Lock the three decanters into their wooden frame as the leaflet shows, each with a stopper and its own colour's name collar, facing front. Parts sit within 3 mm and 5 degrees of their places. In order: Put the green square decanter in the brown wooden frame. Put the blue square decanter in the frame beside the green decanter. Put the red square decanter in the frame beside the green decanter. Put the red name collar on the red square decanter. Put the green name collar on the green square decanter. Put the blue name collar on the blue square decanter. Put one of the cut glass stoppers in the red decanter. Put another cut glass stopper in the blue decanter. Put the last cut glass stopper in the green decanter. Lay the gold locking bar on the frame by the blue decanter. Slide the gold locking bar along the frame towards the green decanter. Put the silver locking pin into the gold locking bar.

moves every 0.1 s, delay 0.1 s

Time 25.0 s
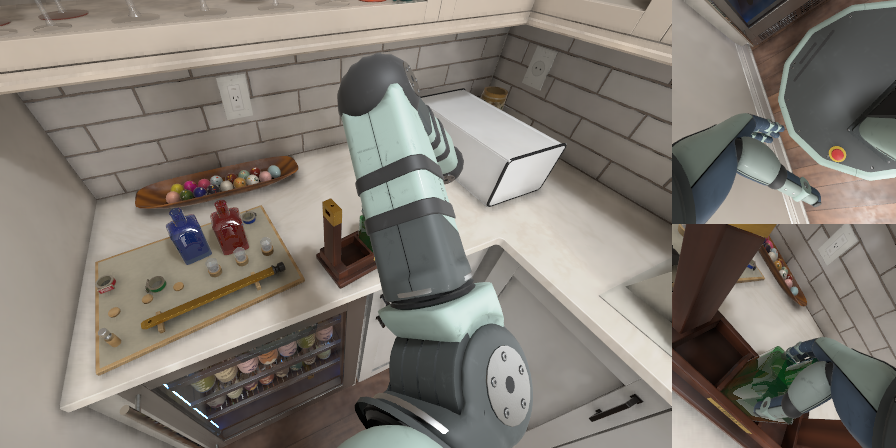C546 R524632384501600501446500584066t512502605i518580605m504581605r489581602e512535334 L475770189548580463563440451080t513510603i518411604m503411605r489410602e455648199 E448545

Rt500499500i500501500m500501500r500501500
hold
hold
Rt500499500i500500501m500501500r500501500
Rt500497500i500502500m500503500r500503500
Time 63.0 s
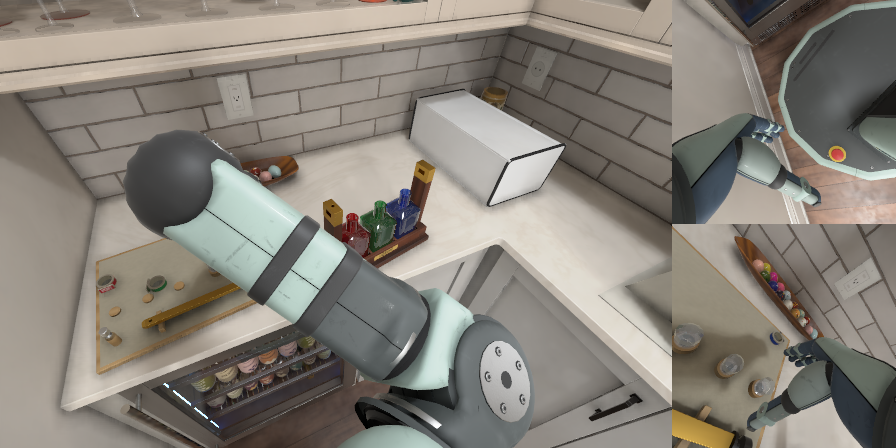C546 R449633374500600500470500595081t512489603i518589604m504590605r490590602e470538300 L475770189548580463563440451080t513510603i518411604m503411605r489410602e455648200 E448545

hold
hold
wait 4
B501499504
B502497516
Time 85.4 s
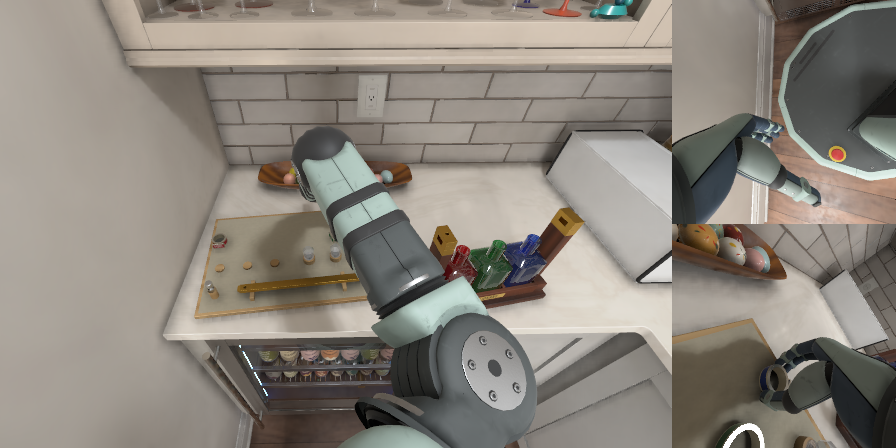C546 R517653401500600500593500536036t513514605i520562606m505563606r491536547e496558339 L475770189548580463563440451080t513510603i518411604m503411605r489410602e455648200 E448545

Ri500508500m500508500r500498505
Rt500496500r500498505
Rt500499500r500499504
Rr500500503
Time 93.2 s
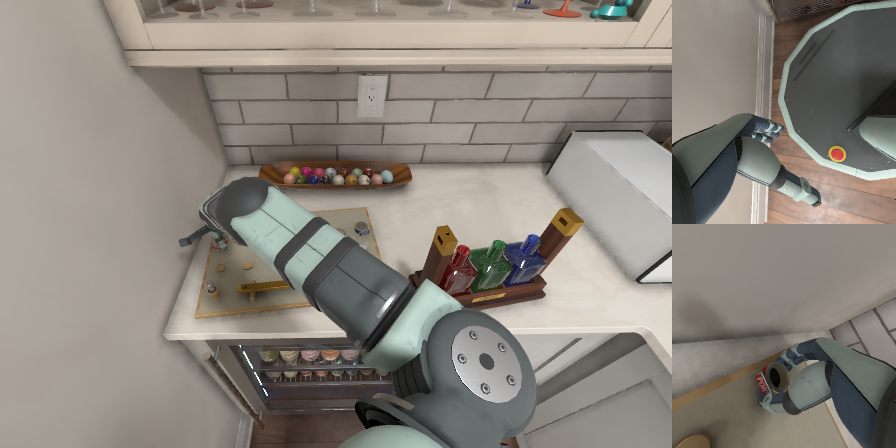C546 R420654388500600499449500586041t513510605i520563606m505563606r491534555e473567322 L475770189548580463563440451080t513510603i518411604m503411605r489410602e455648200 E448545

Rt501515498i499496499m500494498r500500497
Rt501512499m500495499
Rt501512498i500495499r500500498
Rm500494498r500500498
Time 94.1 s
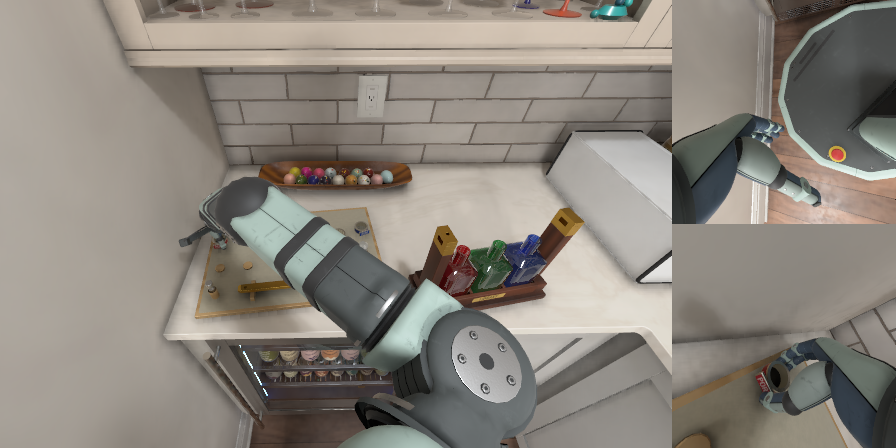C546 R420654388500600499449500586038t513513604i520563605m505562605r492534550e473567322 L475770189548580463563440451080t513510603i518411604m503411605r489410602e455648200 E448545

R501487499t501514498r500501498
R501479498
R501475498i499493499m500493498r500501499
R501478499t501515498
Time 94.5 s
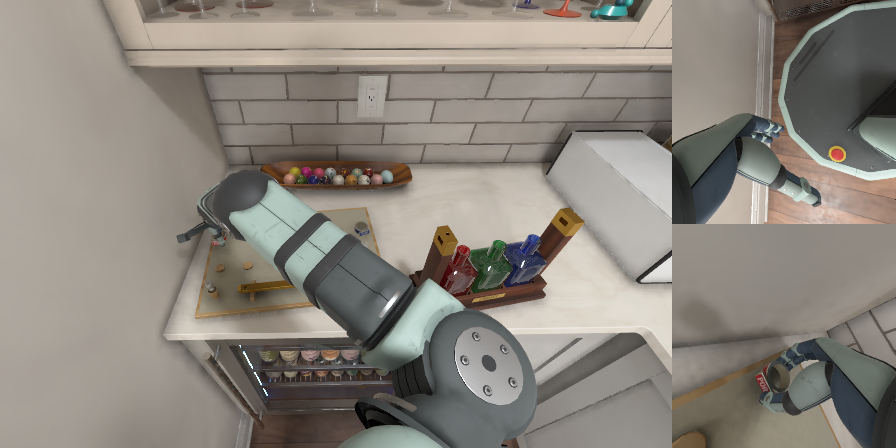C546 R420648388499600500449500586037t513513604i520563605m505562605r491535548e473560321 L475770189548580463563440451080t513510603i518411604m503411605r489410602e455648200 E448545

R501486499
R500493499m500492498
Rt501516497
Ri499492499
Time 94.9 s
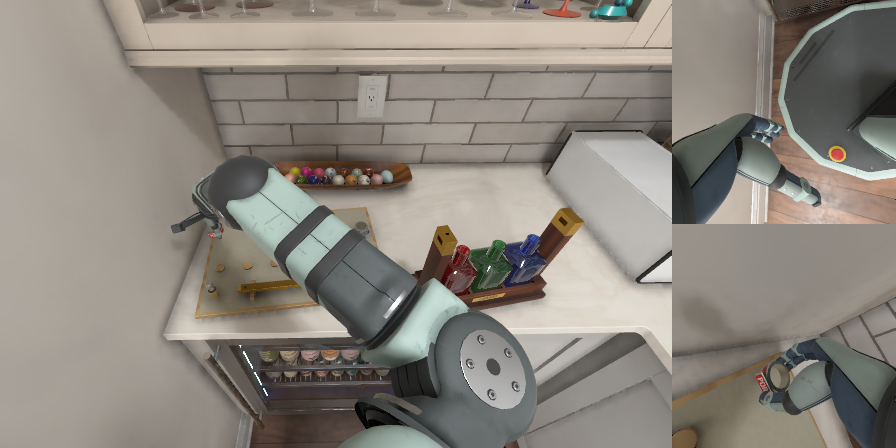C546 R420643388500600499449500586037t513513604i520563605m505562605r491536547e474558320 L475770189548580463563440451080t513510603i518411604m503411605r489410602e455648200 E448545

hold
R501499499501500500500 B500500499
B500500494
B500500484
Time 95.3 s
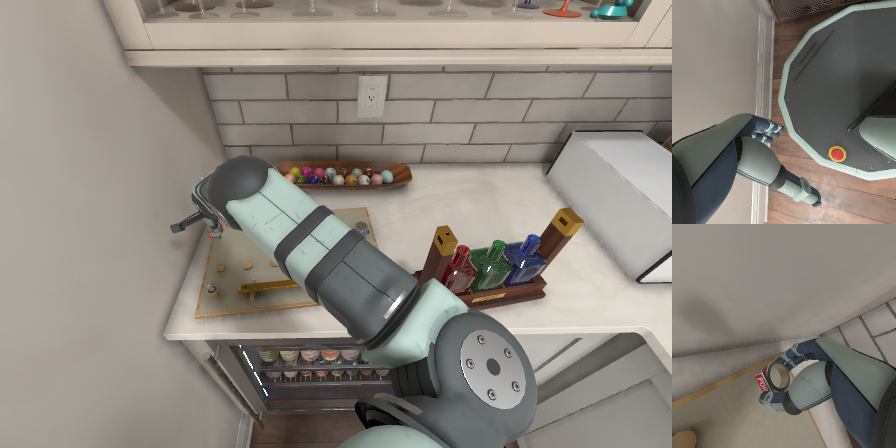C546 R420643388500600500449500586037t513513604i520563605m505562605r491536547e474558320 L475770189548580463563440451080t513510603i518411604m503411605r489410602e455648200 E448545

B500500472
B500501461
B501501451
B501501442
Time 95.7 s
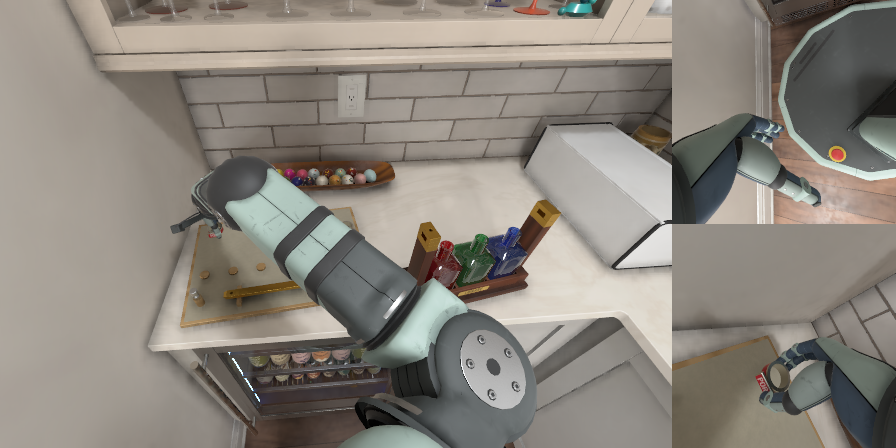C546 R420643388500600500449500586037t513513604i520563605m505562605r491536547e476558321 L475770189548580463563440451080t513510603i518411604m503411605r489410602e455648201 E448545

B501501435
R501499499 B500501429
B500500424
B501500422
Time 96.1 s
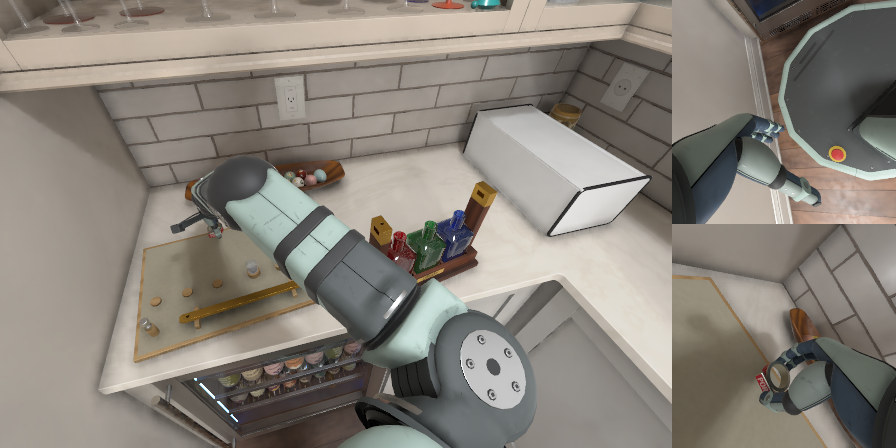C546 R420643388500600500449500586037t513513604i520563605m505562605r491536547e477558321 L476770189548580463563440451080t513510603i518411604m503411605r489410602e455648202 E448545

B501501421
B501501423
B500501426
B500501430
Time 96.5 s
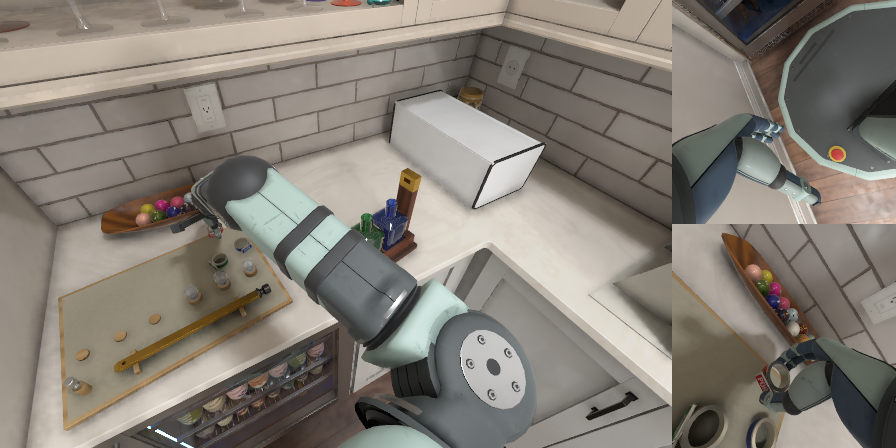C546 R420643388500600500449500586037t513513604i520563605m505562605r491536547e476558321 L475770189548580463563440451080t513510603i518411604m503411605r489410602e455648201 E448545

B500501436
B501501445
B501500454
B501500464
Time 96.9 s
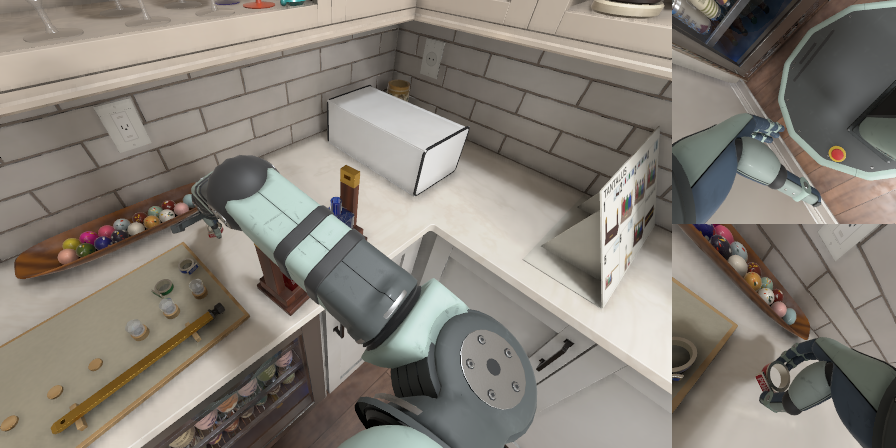C546 R420643388499600500449500586037t513513604i520563605m505562605r491536547e475558321 L475770189548580463563440451080t513510603i518411604m503411605r489410602e454648201 E448545

B500500475
B500501487
hold
hold
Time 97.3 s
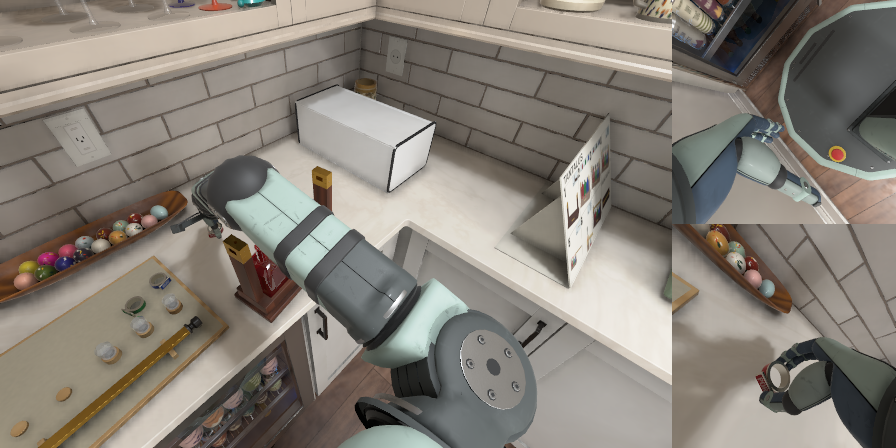C546 R420643388499600500449500586037t513513604i520563605m505562605r491536547e473558320 L475770189548580463563440451080t513510603i518411604m503411605r489410602e455648200 E448545

hold
hold
hold
hold
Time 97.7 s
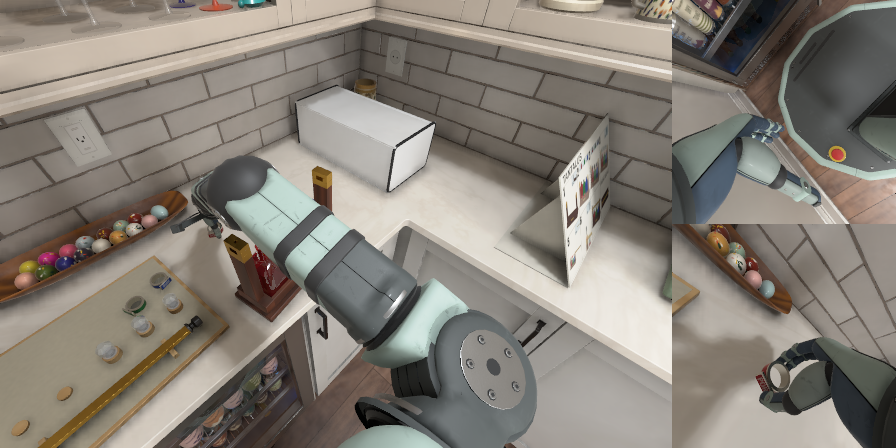C546 R420643388500600500449500586037t513513604i520563605m505562605r491536547e474558320 L476770189548580463563440451080t513510603i518411604m503411605r489410602e455648200 E448545

hold
hold
E508500
E532499
E565499
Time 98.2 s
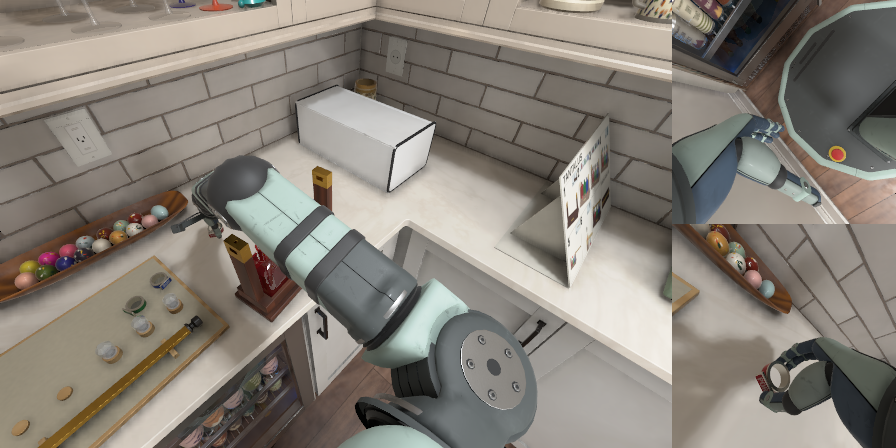C546 R422643389500600500450500587037t513513604i520563605m505562605r491536547e475558321 L475770190547580462562440450080t513510603i518411604m503411605r489410602e455648201 E449545

E595499
E611500
E608500
E585500
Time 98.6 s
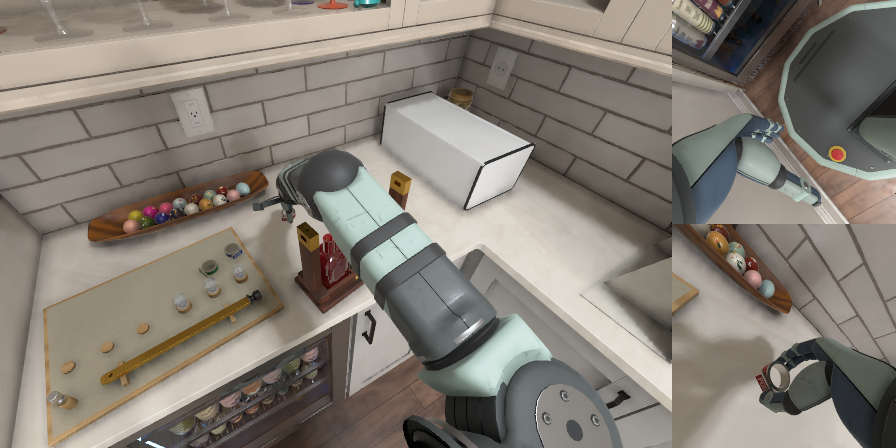C545 R489643407500600500487500599037t513513604i520563605m505562605r491536547e511558323 L461770202529580447539440430080t513510603i518411604m503411605r489410602e447648220 E471545

E551499
hold
hold
hold
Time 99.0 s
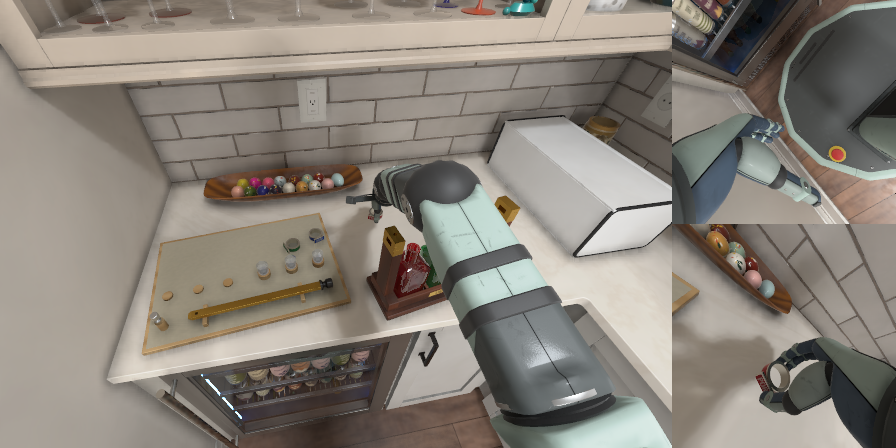C545 R530643404500600500510500599037t513513604i520563605m505562605r491536547e532558318 L456770212516580442522440423080t513510603i518411604m503411605r489410602e446648232 E484545

hold
hold
hold
R501496496500499500500
R502492492500497500500
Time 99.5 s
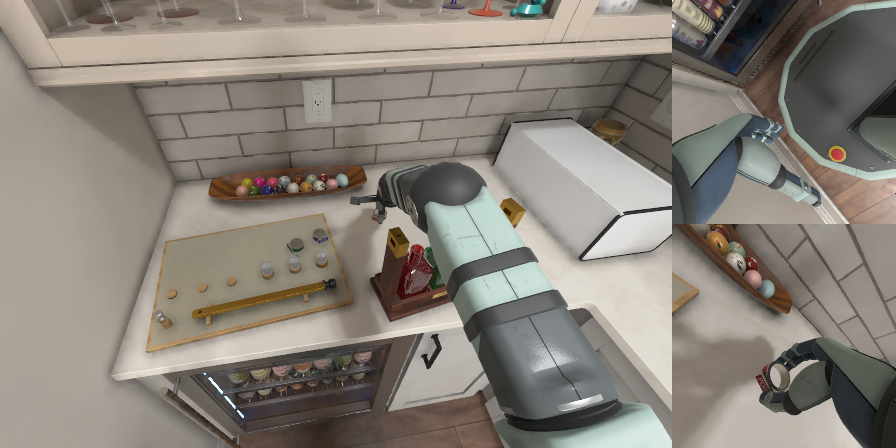C545 R531642404500600500510500599037t513513604i520563605m505562605r491536547e533557318 L456770212516580442521440423080t513510603i518411604m503411605r489410602e446648232 E485545

R503485486500494500500
R504479480500491500500
R506472474500488500500
R507467468499486500500
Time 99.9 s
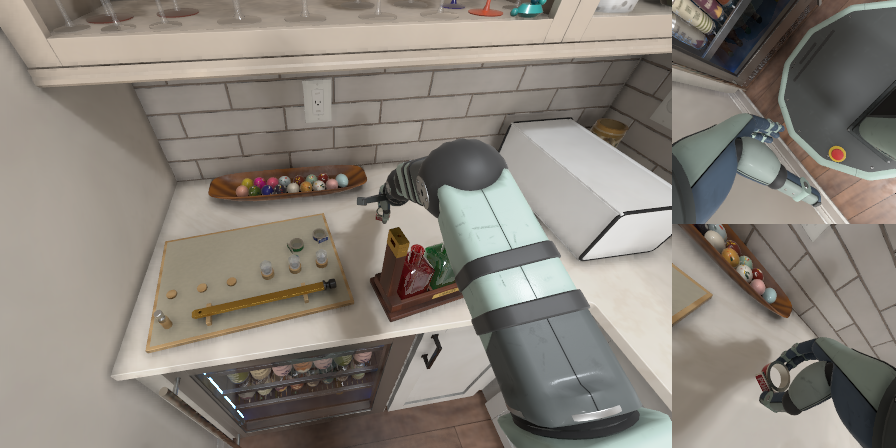C545 R532634396500600501498499600037t513513604i520563605m505562605r491536547e535544313 L456770212516580442521440423080t513510603i518411604m503411605r489410602e446648232 E485545

R507465463499484500500
R507464461500483500500
R507465460500483500500
R507467458499483499500
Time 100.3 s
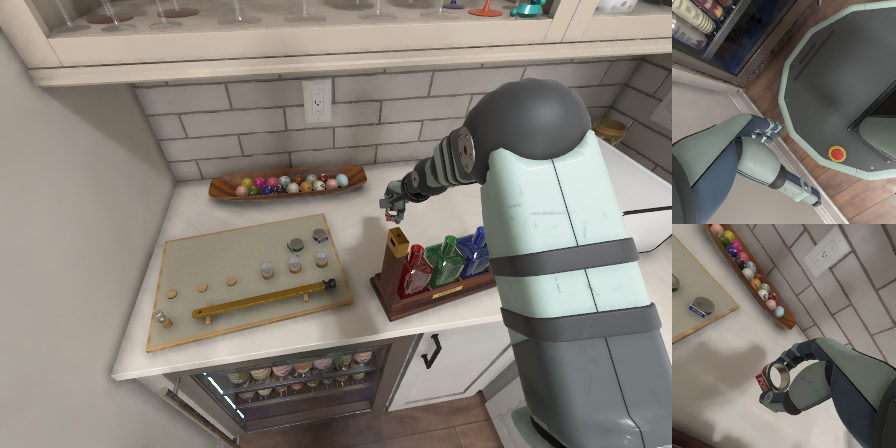C545 R535619380500600501473499596037t513513604i520563605m505562605r491536547e539527303 L456770212516580442521440423080t513510603i518411604m503411605r489410602e446648233 E485545

R508470457499483499500
R508473457499483500500
R509478459499484500500
R508483463499486499500
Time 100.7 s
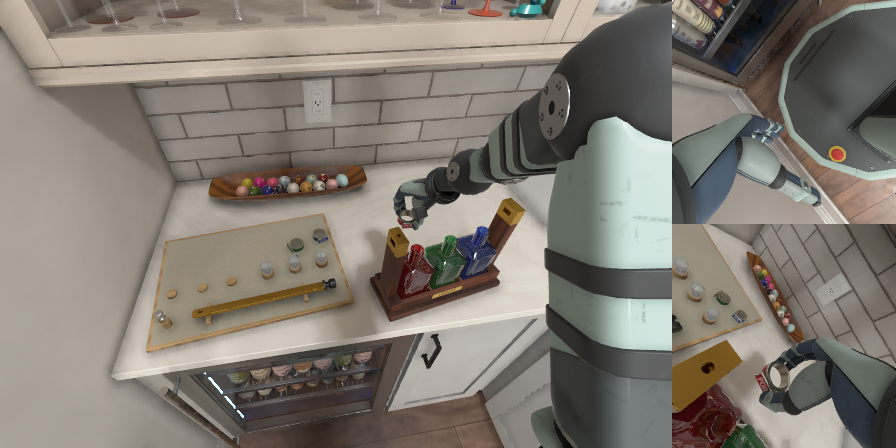C545 R539608362500600501451499587037t513513604i520563605m505562605r491536547e545515291 L456770212516580442521440423080t513510603i518411604m503411605r489410602e446648233 E485545

R507488470499489499500
R505491476499492500500
R504494484499495500500
R502496490500497500500
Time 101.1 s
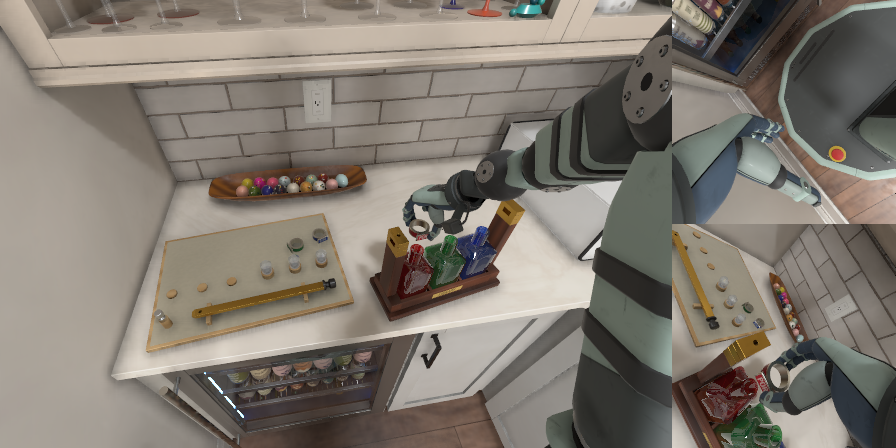C545 R541604352501600500440500580037t513513604i520563605m505562605r491536547e548510285 L456770212516580442521440423080t513510603i518411604m503411605r489410602e446648233 E485545

R501498495500498500500
hold
hold
Rm500493499
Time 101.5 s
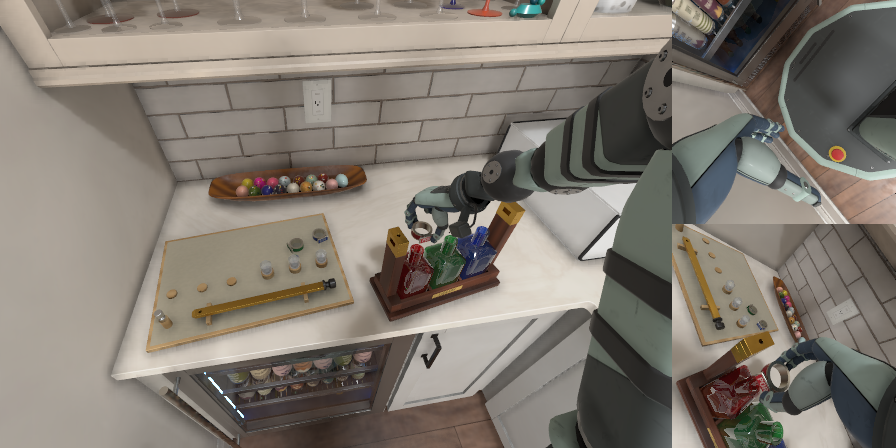C545 R542603351500600500438500579037t513513604i520563605m505562605r491536547e549510284 L456770212516580442521440423080t513510603i518411604m503411605r489410602e446648233 E485545

R500499498
hold
hold
hold
R500505499
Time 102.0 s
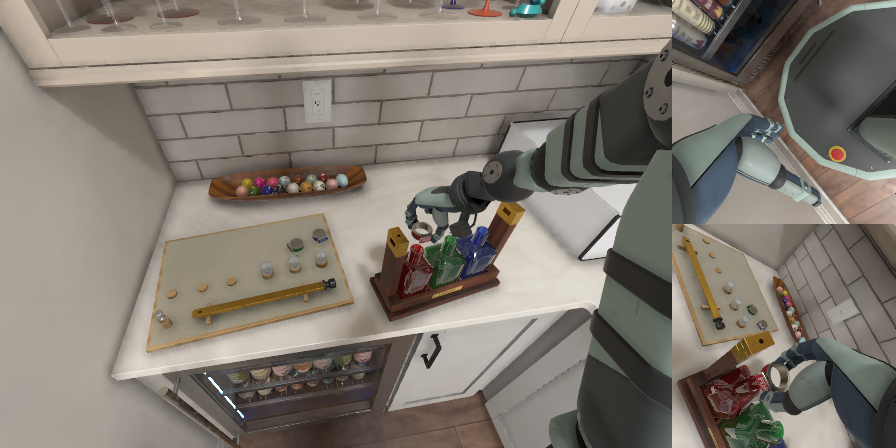C545 R542603351500600500438500579037t513513604i520563605m505563606r491536547e549510284 L456770212516580442521440423080t513510603i518411604m503411605r489410602e446648233 E485545

R501512499499500500500
R501519498
R501522499499500500500
R501520498
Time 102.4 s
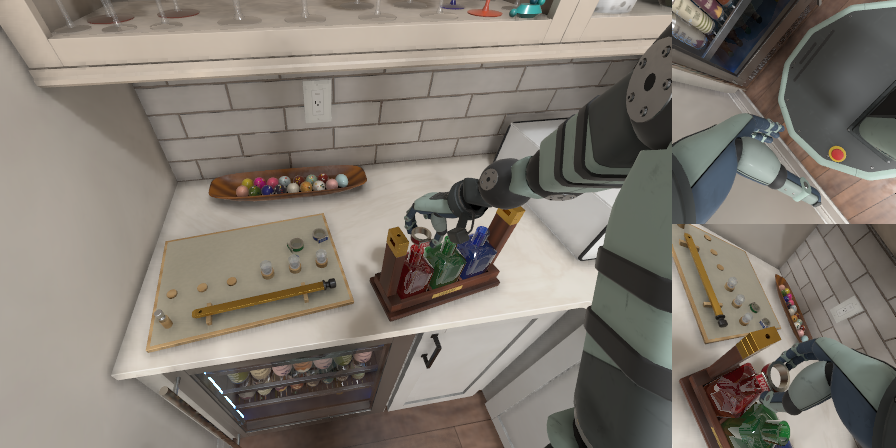C545 R542610351500600499438501579037t513513604i520563605m505563606r491536547e550513289 L456770212516580442521440423080t513510603i518411604m503411605r489410602e446648233 E485545

R500515498
R500512498
R500513498
R500517498
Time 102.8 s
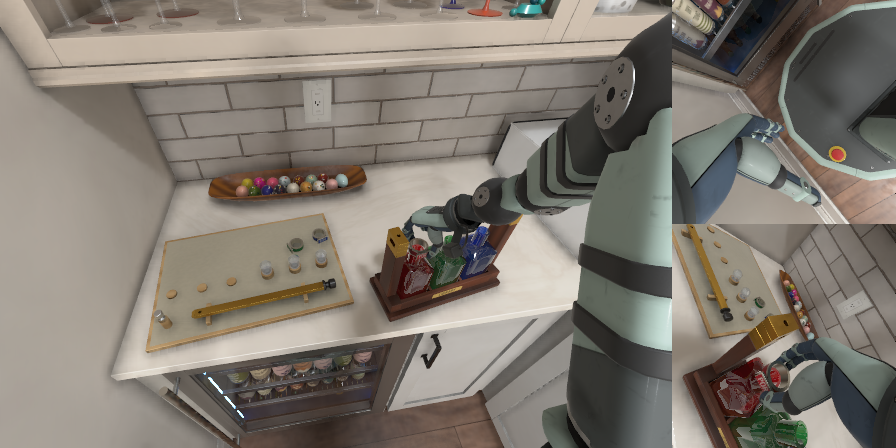C545 R542616351500600499438501579037t512513604i520563605m505563606r491536547e551516293 L456770212516580442521440423080t513510603i518411604m503411605r489410602e446648233 E485545

R500519498
R500515499
R500509498
R500503498
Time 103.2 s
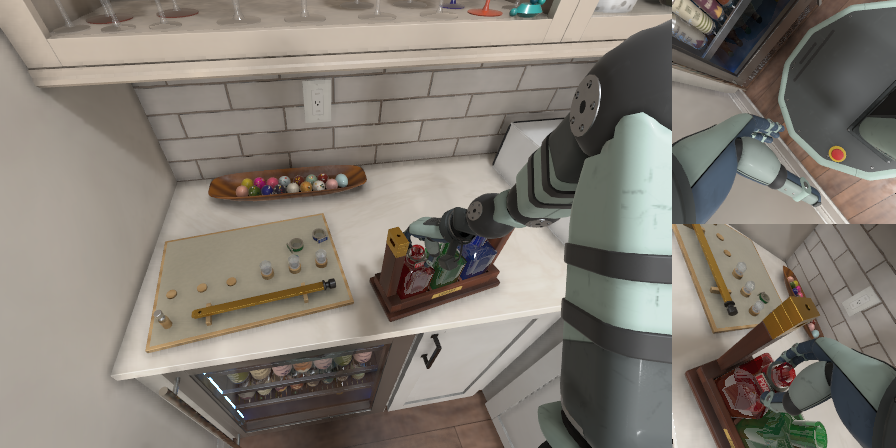C545 R542624351500600498438502579037t512513604i520563605m505563606r491536547e551520297 L456770212516580442521440423080t513510603i518411604m503411605r489410602e446648233 E485545

hold
hold
Rt501508499i499496499m500496499
Rt500499500i500499500m500499500
